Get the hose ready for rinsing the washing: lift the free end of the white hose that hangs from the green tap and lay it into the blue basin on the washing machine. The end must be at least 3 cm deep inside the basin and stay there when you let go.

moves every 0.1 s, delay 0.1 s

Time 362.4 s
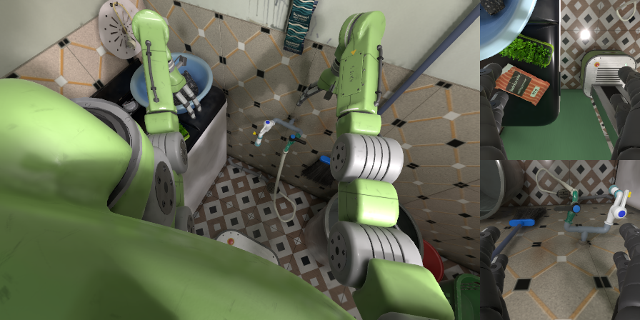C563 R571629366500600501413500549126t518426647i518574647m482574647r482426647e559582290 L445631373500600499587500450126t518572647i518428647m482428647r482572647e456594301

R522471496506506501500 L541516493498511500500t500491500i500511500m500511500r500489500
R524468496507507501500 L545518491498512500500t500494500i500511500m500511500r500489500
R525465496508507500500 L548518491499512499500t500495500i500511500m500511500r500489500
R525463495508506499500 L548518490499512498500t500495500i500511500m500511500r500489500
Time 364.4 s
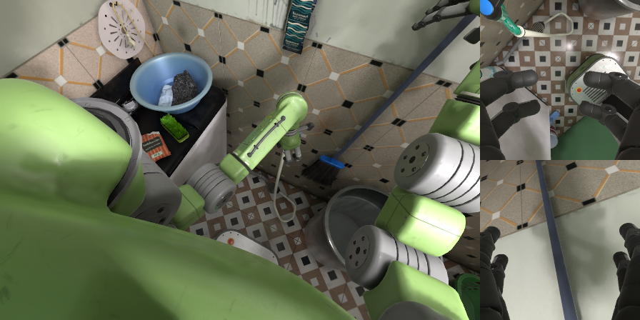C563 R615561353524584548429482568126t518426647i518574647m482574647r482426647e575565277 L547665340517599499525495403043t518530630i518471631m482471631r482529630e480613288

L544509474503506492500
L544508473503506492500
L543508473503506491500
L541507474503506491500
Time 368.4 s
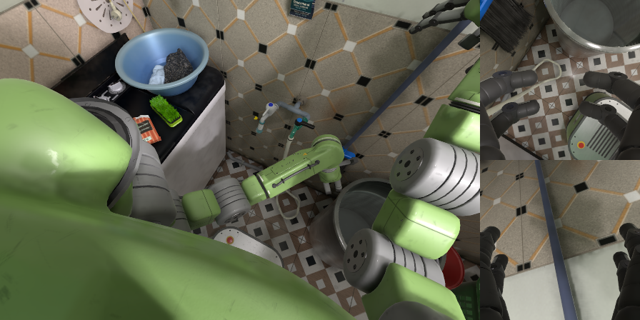C563 R614563353524584549429481568126t518426647i518574647m482574647r482426647e575568276 L585674317540591503508500400044t518530630i518470631m482470631r482530631e490622282

R499520499e500521501 L500520500e501521501
R499521499e500522501 L499521500e501521501
R498520499e500521501 L499520500e500521500
R498519499e500520501 L499519499e500521500
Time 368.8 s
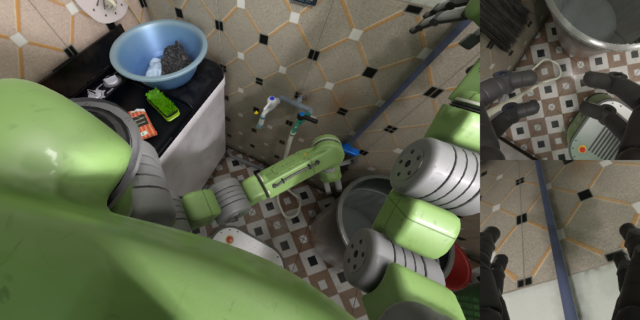C563 R614563353524584549429481568126t518426647i518574647m482574647r482426647e575568276 L585674317540591503507500400044t518530630i518470631m482470631r482530631e490622282

R499520499e500521501 L499520499e501521500
R499520499e500521501 L499521499e501521500
R499520499e500521501 L499520500e501520500
R498518499e500520502 L500518500e501519501
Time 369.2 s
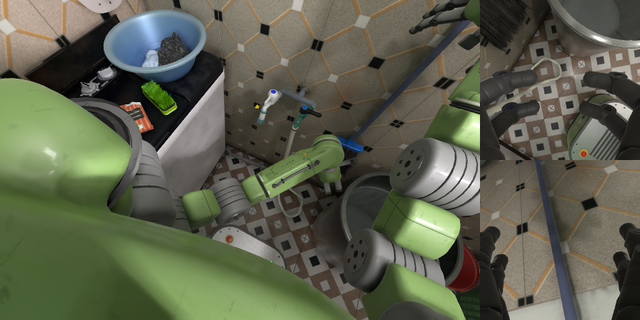C563 R614563353524584549429481568126t518426647i518574647m482574647r482426647e575568276 L585674317540591503508500400044t518530630i518470631m482470631r482530631e490622282

R498519499e500520502 L499519500e501520500
R499520499e500521501 L499520499e500521500
R499520499e500520501 L499520499e500521500
R499520499e500521501 L499520499e500520500
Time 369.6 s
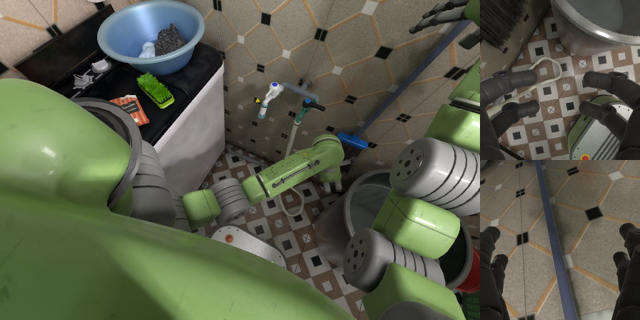C563 R614563353524584549429481568126t518426647i518574647m482574647r482426647e575568276 L585674317540591503508500400044t518530630i518470631m482470631r482530631e490622282

R499519499e500520501 L499519500e501519500
R499518499e500519501 L499519500e501519501
R499518499e500519501 L500519500e501519501
R499518500e500519502 L500518499e501519500
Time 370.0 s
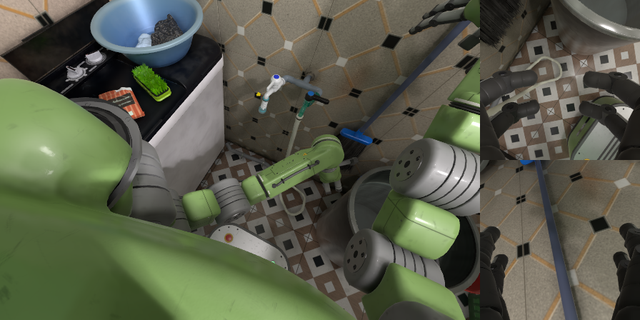C563 R614563353524584549429481568126t518426647i518574647m482574647r482426647e575568276 L585674317540591503508500400044t518530630i518470631m482470631r482530631e490622282

R499518500e500519502 L499518499e500519500
R498518499e500519501 L499518500e500519500
R498519499e500519501 L499518500e500519500
R499518499e500519501 L499518500e500519500
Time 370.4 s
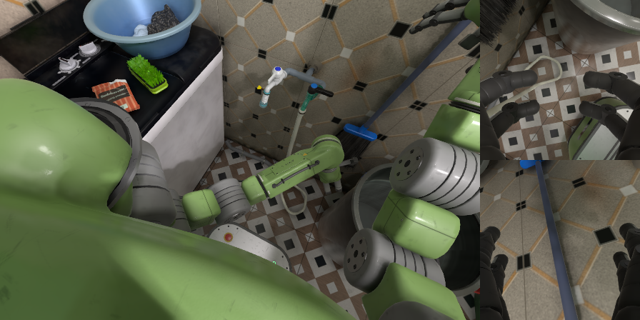C563 R614563353524584549429481568126t518426647i518574647m482574647r482426647e575568276 L585674317540591503508500400044t518530630i518470631m482470631r482530631e490622282

R499517499e500518501 L500518499e500519500
R499518499e500519501 L500518499e501519500
R499518499e500519501 L499518500e500519500
R499518499e500519501 L499519500e500519500
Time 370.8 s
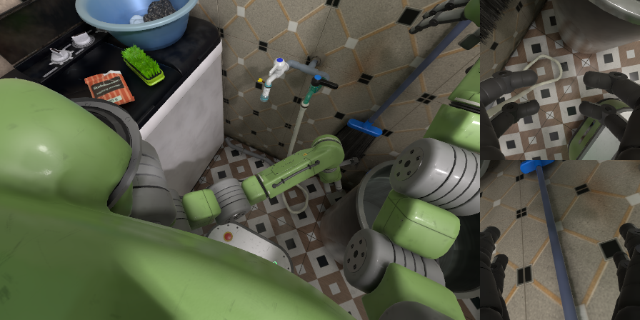C563 R614563353524584549429481568126t518426647i518574647m482574647r482426647e575568276 L585674317540591503508500400044t518530630i518470631m482470631r482530631e490622282

R499518499e500519501 L499518500e500519500
R499517500e500518502 L500516500e501518500
R499514500e500515502 L500514500e501517500
R499510499e500512502 L499511499e500515500
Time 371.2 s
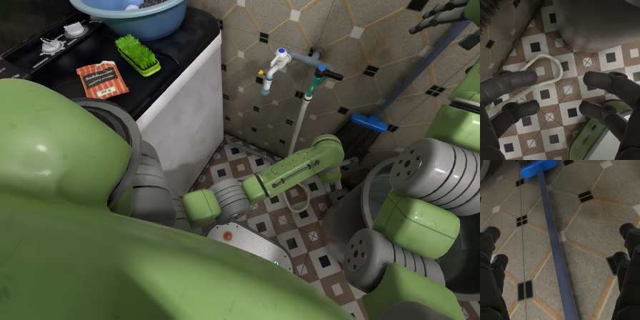C563 R614563353524584549429481568126t518426647i518574647m482574647r482426647e575569276 L585674317540591503508500400044t518530630i518470631m482470631r482530631e490623282

R499507499e500509501 L499507499e500511500
R499504499 L500504499
Re500502501 L500501500e501502501
hold
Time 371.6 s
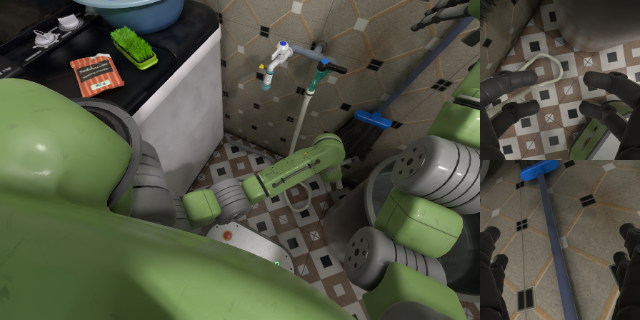C563 R614562353524584549429481568126t518426647i518574647m482574647r482426647e575567277 L585673317540591503508500400044t518530630i518470631m482470631r482530631e490622282

hold
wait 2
R499502499e500503501 L499503499e500502500
R499505499e500506501 L499506499e500506500
R499509499e500510501 L499509500e501510501
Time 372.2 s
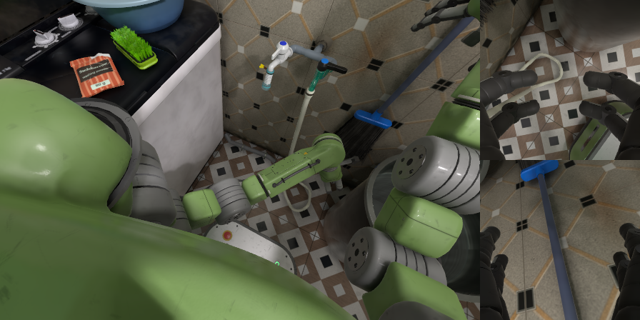C563 R614562353524584549429481568126t518426647i518574647m482574647r482426647e575567277 L585673317540591503508500400044t518530630i518470631m482470631r482530631e490623282

R499512500e500513501 L500511500e501513501
R499515500e500516501 L500515500e501515501
R499518499e500519501 L500518499e500516500
R499521499e500521500 L499521500e499517500
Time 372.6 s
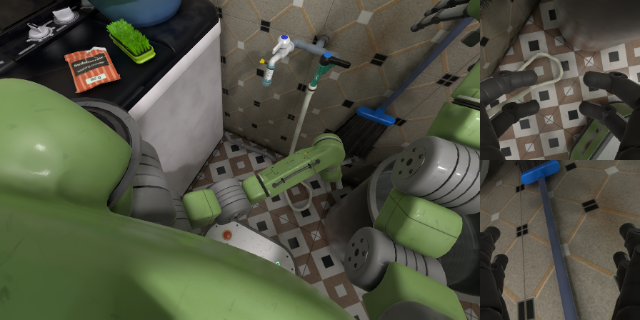C563 R614562353524584549429481568126t518426647i518574647m482574647r482426647e575567277 L585673317540591503508500400044t518530630i518470631m482470631r482530631e490623282

R499520499e500521500 L499520500e499517500
R499517499e500518501 L499518500e500517500
R499516499e500517501 L499517499e500517500
R499516499e500516501 L499516499e500517500
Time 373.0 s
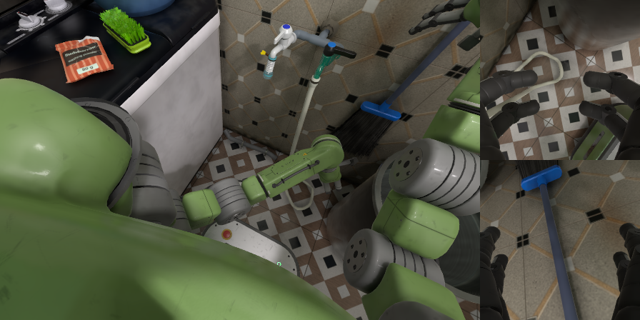C563 R614564353524584549429481568126t518426647i518574647m482574647r482426647e575569276 L585674317540591503507500400044t518530630i518470631m482470631r482530631e490624282

R499515500e500516501 L500515500e500516500
R499515500e500516501 L500515500e501516500
R499515499e500516501 L500515500e500516500
R499516499e500517501 L499516500e500517500
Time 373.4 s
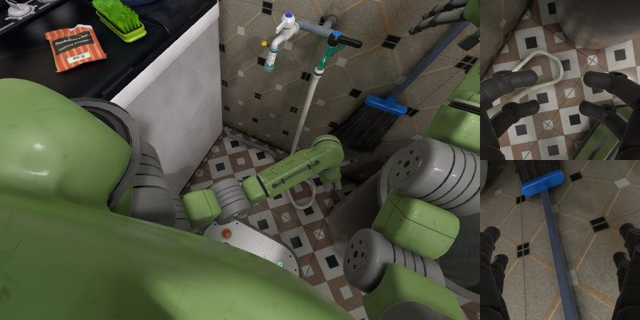C563 R615564353524584549429481568126t518426647i518574647m482574647r482426647e575568276 L585675317540591503508500400044t518530630i518470631m482470631r482530631e490623282

R499516499e500517501 L499516500e500517500
R499515500e500516501 L499516499e500517500
R499516500e500517501 L500516499e500516500
R499515499e500517501 L500516500e500516500
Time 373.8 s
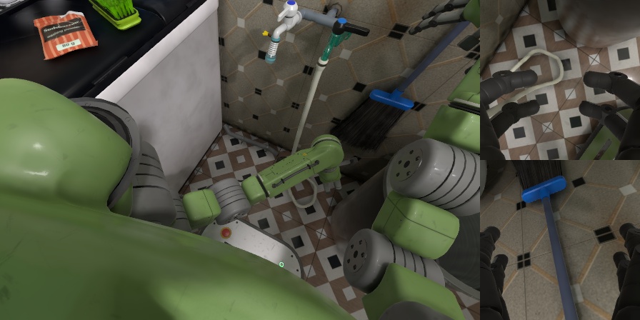C563 R615564353524584549429481568126t518426647i518574647m482574647r482426647e575568276 L585674317540591503508500400044t518530630i518470631m482470631r482530631e490623282

R499515499e500516501 L500514500e500516500
R499516499e500516501 L499516500e500516500
R499516499e500517501 L499516500e500516500
R499515500e500516501 L499516500e500516500
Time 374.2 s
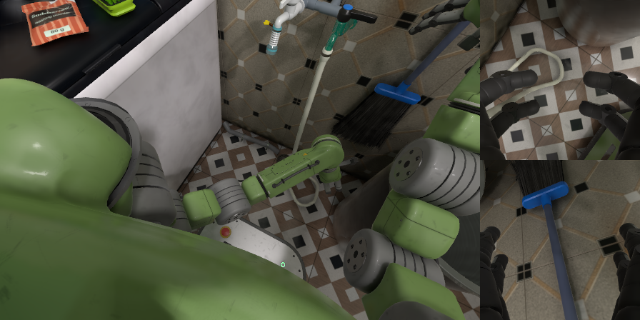C563 R614564353524584549429481568126t518426647i518574647m482574647r482426647e575568276 L585675317540591503507500400044t518530630i518470631m482470631r482530631e490623282

R499514500e500515501 L500514499e500516500
R499514499e500516501 L500515499e500516500
R499515499e500516501 L500515500e500516500
R499515499e500516501 L500515500e500516500
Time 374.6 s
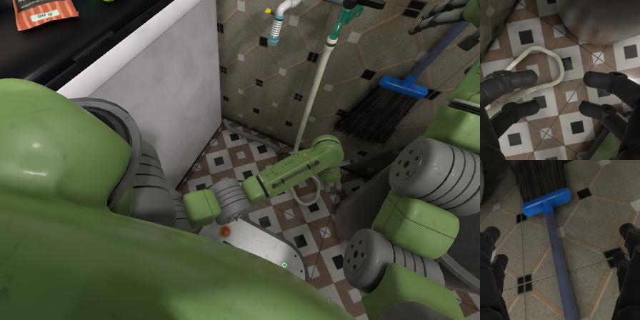C563 R614564353524584549429481568126t518426647i518574647m482574647r482426647e575568277 L585675317540591503508500400044t518530630i518470631m482470631r482530631e490623282

R499515499e500516501 L500515500e500516500
R499515500e500516501 L499515500e500516500
R499515500e500515501 L499515500e500516500
R499515499e500516501 L499515500e500516500
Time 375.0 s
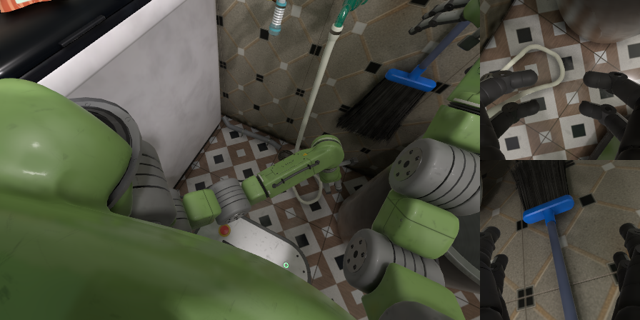C563 R614564353524584549429481568126t518426647i518574647m482574647r482426647e575568277 L585674317540591503508500400044t518530630i518470631m482470631r482530631e490623282

R499515499e500516501 L500515500e500516500
R500515499e500516501 L500515500e500516500
R499514500e500515501 L500515499e501516500
R499516500e500517501 L500516499e500516500
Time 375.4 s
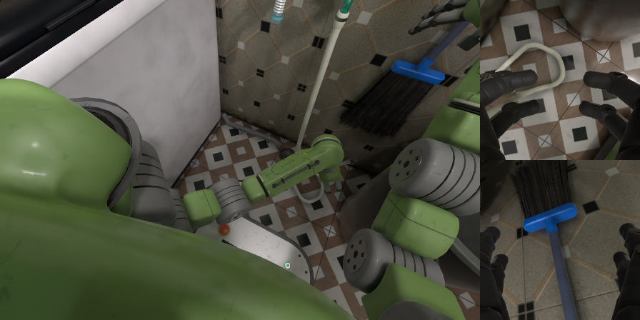C563 R614564353524584549429481568126t518426647i518574647m482574647r482426647e575569277 L585674317540591503508500400044t518530630i518470631m482470631r482530631e490624282

R499516499e500517501 L499516500e500516500
R500515499e500516501 L499515500e500516500
R499514499e500515501 L500514500e500515500
R499514500e500515501 L500514500e500515500
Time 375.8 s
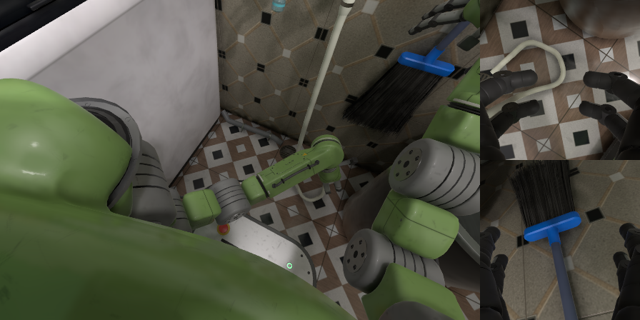C563 R614564353524584549429481568126t518426647i518574647m482574647r482426647e575568277 L585674317540591503508500400044t518530630i518470631m482470631r482530631e490623282

R499514500e500514501 L500514500e500515500
R499515499e500516500 L499516500e500515500
R499515499e500516500 L500515500e500515500
R500513500e500514501 L500514499e500515500
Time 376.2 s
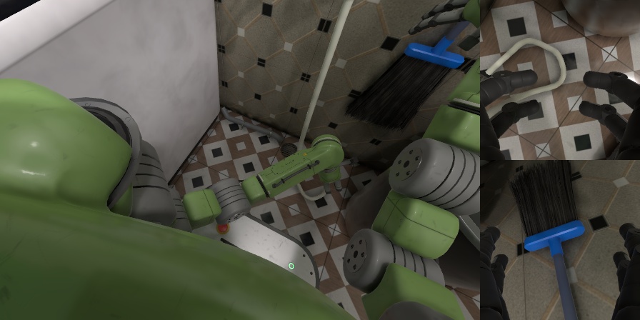C563 R614564353524584549429481568126t518426647i518574647m482574647r482426647e575568277 L585675317540591503507500400044t518530630i518470631m482470631r482530631e490623282

R500512500e500513501 L500512499e500515500
R499514499e500515501 L499514500e500515500
R499515499e500516501 L499515500e500515500
R499515500e500516501 L500515500e500515500
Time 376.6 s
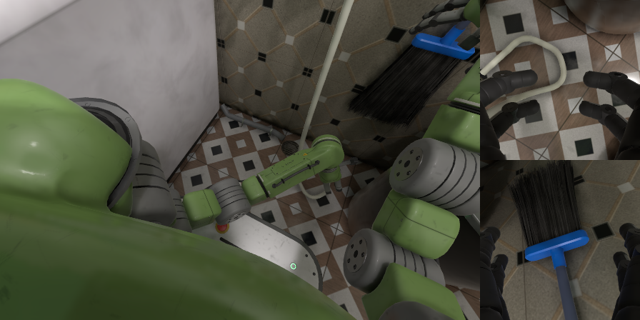C563 R615564353524584549429481568126t518426647i518574647m482574647r482426647e575568277 L585674317540591503508500400044t518530630i518470631m482470631r482530631e490623282

R499514500e500515501 L500514500e500515500
R499513499e500514501 L500514500e500515500
R499513499e500515501 L500514500e500515500
R500514499e500515501 L500514500e500515500
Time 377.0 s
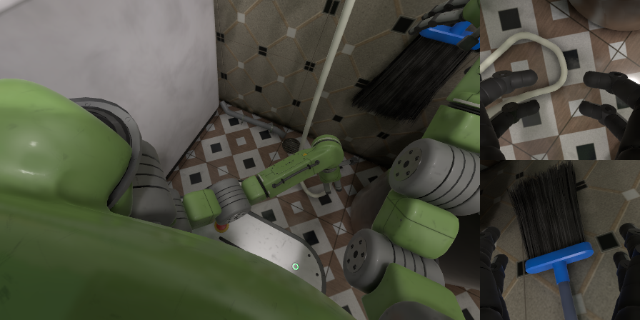C563 R614564353524584549429481568126t518426647i518574647m482574647r482426647e575569277 L585675317540591503508500400044t518530630i518470631m482470631r482530631e490624282

R500514500e500515501 L499514500e500515500
R499514500e500514501 L499514500e500515500
R499514500e500515500 L500514500e500515500
R499514499e500515500 L500514500e501515500
